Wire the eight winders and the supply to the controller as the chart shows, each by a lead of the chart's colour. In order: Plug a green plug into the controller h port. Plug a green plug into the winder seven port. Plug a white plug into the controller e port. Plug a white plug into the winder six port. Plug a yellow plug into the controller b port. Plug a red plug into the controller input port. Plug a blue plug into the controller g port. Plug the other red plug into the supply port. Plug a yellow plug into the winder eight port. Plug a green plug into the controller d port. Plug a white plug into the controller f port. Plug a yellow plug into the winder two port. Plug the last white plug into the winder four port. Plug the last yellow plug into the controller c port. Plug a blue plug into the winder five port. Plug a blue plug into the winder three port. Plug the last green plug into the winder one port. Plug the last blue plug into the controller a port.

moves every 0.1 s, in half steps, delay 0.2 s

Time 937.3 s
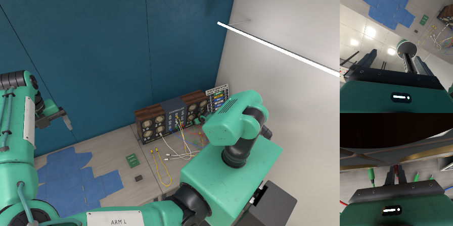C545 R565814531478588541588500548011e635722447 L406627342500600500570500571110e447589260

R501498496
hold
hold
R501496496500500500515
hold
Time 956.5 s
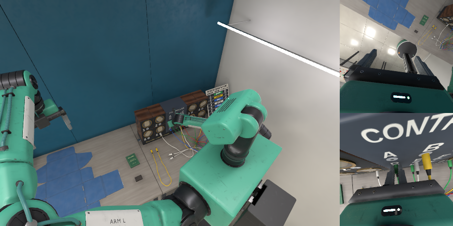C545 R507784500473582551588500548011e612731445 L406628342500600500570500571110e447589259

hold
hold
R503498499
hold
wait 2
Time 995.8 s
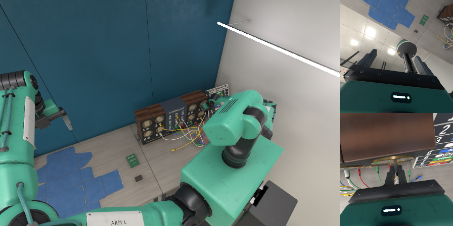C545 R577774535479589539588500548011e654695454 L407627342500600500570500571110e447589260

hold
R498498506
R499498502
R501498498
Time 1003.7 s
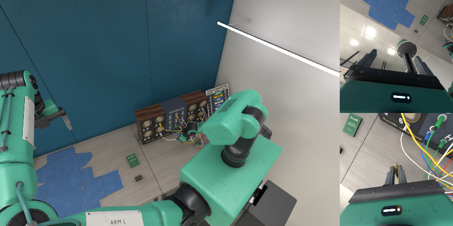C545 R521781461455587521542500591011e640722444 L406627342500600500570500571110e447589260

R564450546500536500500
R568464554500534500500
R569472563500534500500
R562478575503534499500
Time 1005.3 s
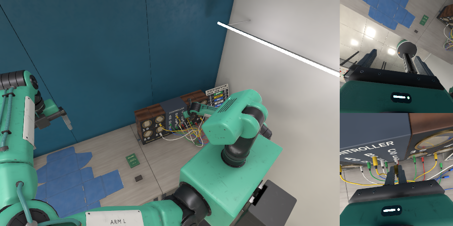C545 R537768506476587544588500547011e638717449 L407627342500600500570500571110e447589260

R486496523502500501500
R485496524
R489498519
R492496516
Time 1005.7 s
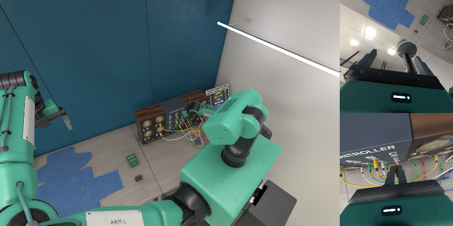C545 R535768509476586545588500547011e635718450 L406627342500600500570500571110e447589260

R493496513
R493498513
R493498514
R492498516
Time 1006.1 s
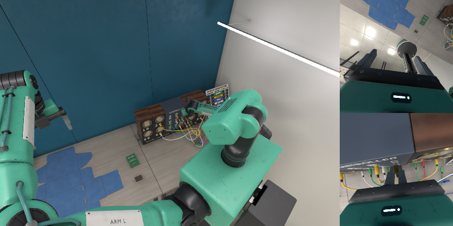C545 R534768512477587544588500547011e632718451 L406627342500600500570500571110e447589260

R491498518
R491498518
hold
R497498508
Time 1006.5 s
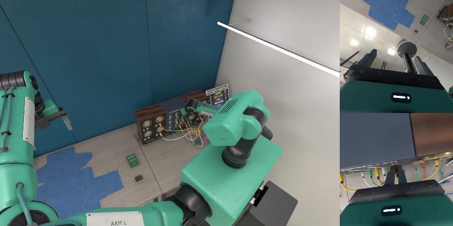C545 R533768514477587544588500547011e631718452 L407627342500600500570500571110e447589260

R499498504
R502498501
R503498497
hold
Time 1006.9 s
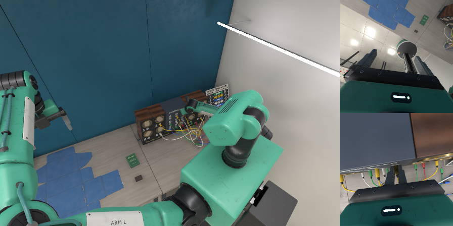C545 R533768514477587544588500547011e631718451 L406627342500600500570500571110e447589260

hold
hold
R501498498500500500518
hold
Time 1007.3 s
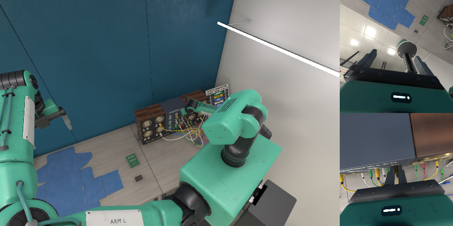C545 R533768514476586545588500547011e632718451 L406627342500600500570500571110e447589260

hold
hold
R506490489
R516476474
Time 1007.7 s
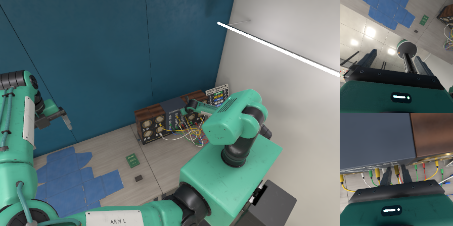C545 R533768514476586545588500547029e632718451 L406627342500600500570500571110e447589260

R532462458500504500500
R552450450500510500500
R573456462500516500500
R590474492500522500500
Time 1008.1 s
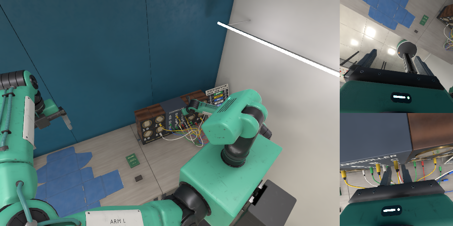C545 R537763508477586545589500545029e640715450 L406627342500600500570500571110e447589260

R600494518498528499500
R599506537498532499500
R595512542498532499500e540466495
R593512542498534499500e536468496
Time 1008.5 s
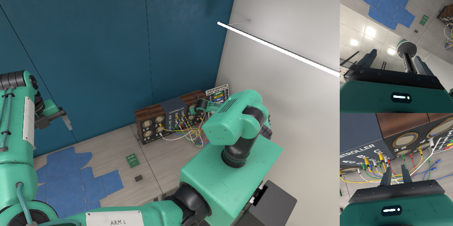C545 R555758507485586548596500529029e653707448 L407627342500600500570500571110e447589260

R590510538500534500500e529472495
R590510538501534498500e525476494
R588510538501534498500
R588510538498534499500
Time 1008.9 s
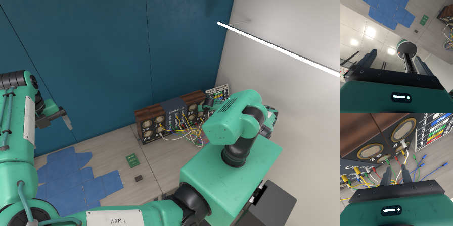C545 R575761516497587549600501506029e660700447 L406627342500600500570500571110e447589260

R590512538498534499500
R593510542500534500500
R594518540500532500500
R590528538500530500500
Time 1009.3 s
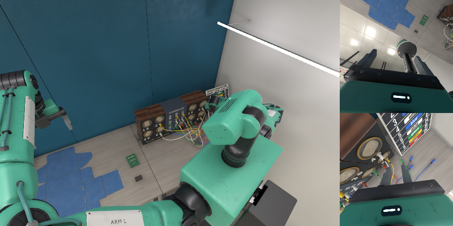C545 R593764524509587548598500481029e664696445 L406627342500600500570500571110e447589260

R574544530500526500500
R551562518500522500500
R527562507500516500500
R510546501501508498500
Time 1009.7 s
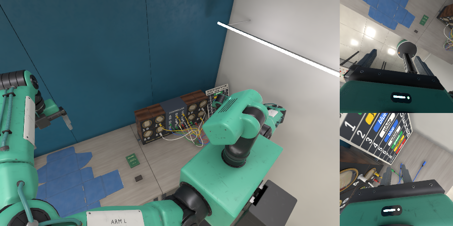C545 R610772531518588544592500462029e664699443 L407627342500600500570500571110e447589260

R501524498501504498500
R499510496
hold
hold
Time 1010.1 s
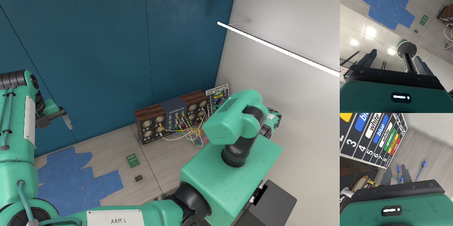C545 R612781532521588543590500456029e661705442 L406627342500600499570500571110e447589260

hold
hold
R500502500502500501500
R500512500502502501500
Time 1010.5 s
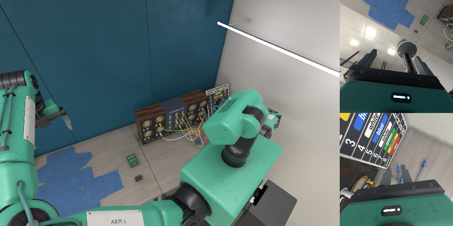C545 R613781532521588543590500456029e661705442 L407627342500600500570500571110e447589260

R501538498
R501564498e472540494
R501578498e469544493
R500578500e465544492
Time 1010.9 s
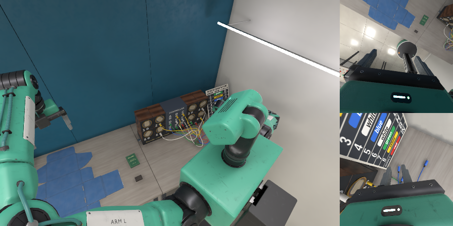C545 R613789532522588543589500455029e658709441 L407627342500600500570500571110e447589260

R501574498e465544490
R501568496e465540492
R501562496
R501556498
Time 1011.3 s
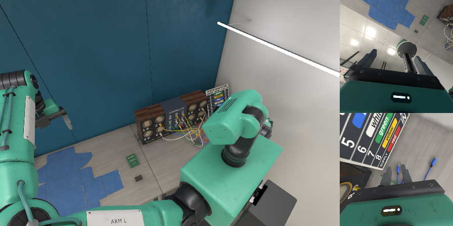C545 R613805532521588543589500455029e652718440 L406627342500600500570500571110e447589260

R501550498
R501542498
R501528496
R501516498
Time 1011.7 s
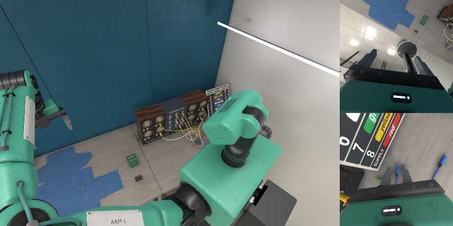C545 R613816532521588543589500455029e645724439 L406627342500600500570500571110e447589260

hold
hold
hold
hold
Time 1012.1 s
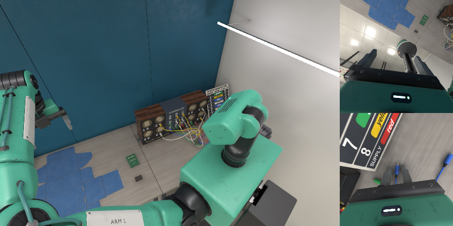C545 R613819532522588543590500455029e644725438 L406627342500600500570500571110e447589260

R499500496502502501471
R498502493
R498502493500500500500
hold
hold
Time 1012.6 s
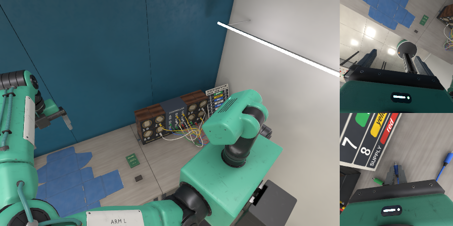C545 R612819532522587544589501455011e644726438 L406627342500600500570500571110e447589260

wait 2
R499476496
R499448496
R500416489500496500500
R500400475500492500500e568438507
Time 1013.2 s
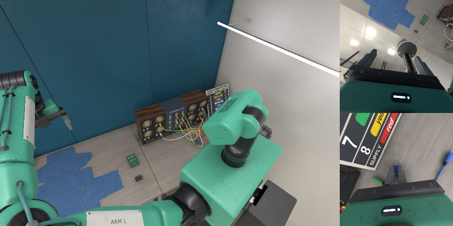C545 R612816531522587544589500455011e647723438 L406628342500600500570500571110e447589260

R500400453500490500500e577426504
R497406435500488500500
R494418421498488499500
R487426417498488499500
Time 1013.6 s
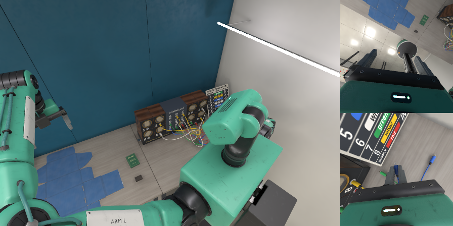C545 R612797525519587545592501460011e663709438 L407627342500600500570500571110e447589260

R474438410498486499500
R460446409500486500500
R447458411500486500500
R433468413500484500500e498502499
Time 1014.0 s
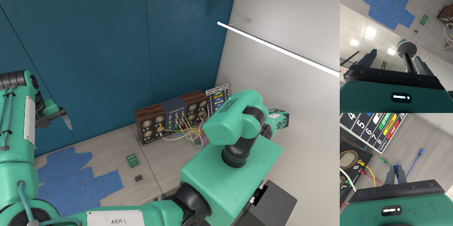C545 R607783508515587547595500469011e672695437 L407627342500600500570500571110e447589260

R426478416500484500500e488526498
R420482421500484500500
R417488422499482502500
R414488425499482502500
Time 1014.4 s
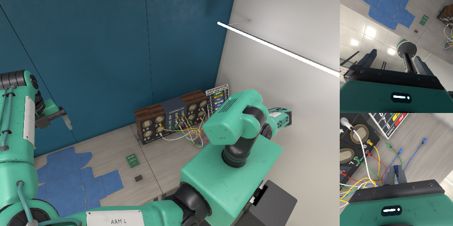C545 R593777491510587548598500480011e670699437 L406627342500600500570500571110e447589260

R413492429500482500500
R408496431500482500500
R405500439500482500500e436572494
R401502444500480500500e429570496
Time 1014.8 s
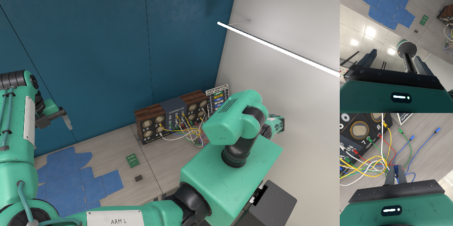C545 R574775476504587549600500493011e662714434 L406627342500600500570500571110e447589260

R399504449500480500500e423568496
R398508451499482502500e416568491
R396510457501482503500e413560493
R398512459502482501500e409552493
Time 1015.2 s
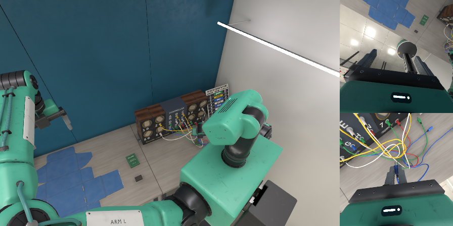C545 R553776466497587549600500506011e646728433 L406628342500600500570500571110e447589260

R396514463500482500500
R394516464499482502500
R393520466499482502500
R396522470500482500500
